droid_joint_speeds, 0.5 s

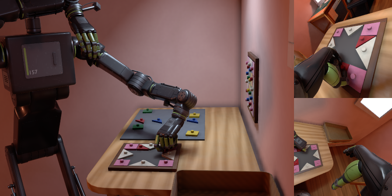R joints 118 6 -81 97 -99 99 -90, 420 76 1197, 0 0 -100, 100 0 0, 96, tips 15 -12 123, 21 106 124, 4 106 125, -13 107 122, -28 104 102. L joints 45 33 -27 49 79 -88 -92, 528 319 792, 0 0 -100, -8 100 0, 16, tips 17 -25 107, 17 -68 108, 7 -44 69, -10 -41 61, -22 -40 55. Torso joints 440. Base. Camera 1556 -438 1311, -81 54 -23, 56 83 -6

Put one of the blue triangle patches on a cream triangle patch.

[0.00, 0.00, 0.00, 0.00, 0.00, 0.00, 0.00, 0.00, 0.000, 0.000, 0.000, 0.000, 0.000, 0.000, 0.000, 0.000, 0.000, 0.000, 0.000, 0.000, 0.000, 0.000, 0.000, -0.07, 0.13, 0.06, 0.24, 0.06, -0.11, 0.10, 0.85, 0.000, 0.000, 0.000, 0.001, 0.002, -0.002, 0.000, 0.003, 0.007, 0.000, 0.000, 0.002, -0.002, -0.002, 0.000, 0.000, 0.000, 0.000, 0.000]
